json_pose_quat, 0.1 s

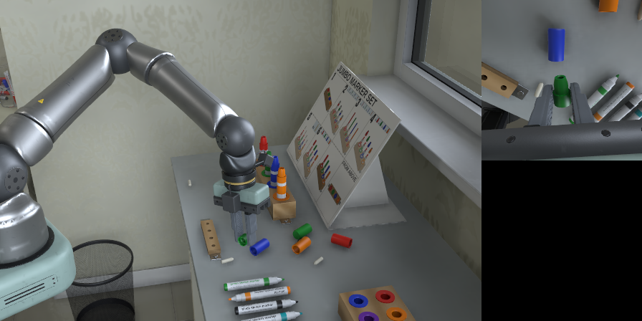R 430 -266 64, -2 -13 -99, 26 -96 12, 21. Base. Camera -209 -1051 763, 56 69 -46, 77 -64 -2
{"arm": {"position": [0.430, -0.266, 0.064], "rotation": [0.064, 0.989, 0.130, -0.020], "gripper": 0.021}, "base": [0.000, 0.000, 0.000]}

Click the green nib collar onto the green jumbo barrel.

{"arm": {"position": [0.466, -0.235, 0.098], "rotation": [0.104, 0.984, 0.084, 0.116], "gripper": 0.000}}
